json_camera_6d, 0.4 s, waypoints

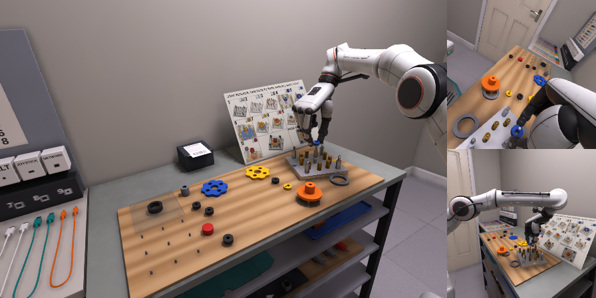R 322 -32 816, 13 94 31, -90 24 -36, 9, tips 22 45 176, 22 88 177, 9 64 89, -14 60 79, -31 59 72. Base. Camera 1257, -8 -91 -42
{"arm": {"position": [0.322, -0.032, 0.816], "rotation": [0.411, 0.230, -0.882, -0.903, 0.238, -0.358], "gripper": 0.009, "thumb": [0.022, 0.045, 0.176], "index": [0.022, 0.088, 0.177], "middle": [0.009, 0.064, 0.089], "ring": [-0.014, 0.060, 0.079], "little": [-0.031, 0.059, 0.072]}, "base": [0.000, 0.000, 0.000]}

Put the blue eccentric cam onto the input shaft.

{"arm": {"position": [0.323, -0.029, 0.820], "rotation": [0.440, 0.219, -0.871, -0.887, 0.258, -0.384], "gripper": 0.000, "thumb": [0.022, 0.053, 0.175], "index": [0.023, 0.081, 0.176], "middle": [0.009, 0.063, 0.090], "ring": [-0.015, 0.060, 0.079], "little": [-0.030, 0.059, 0.072]}, "base": [0.000, 0.000, 0.000]}
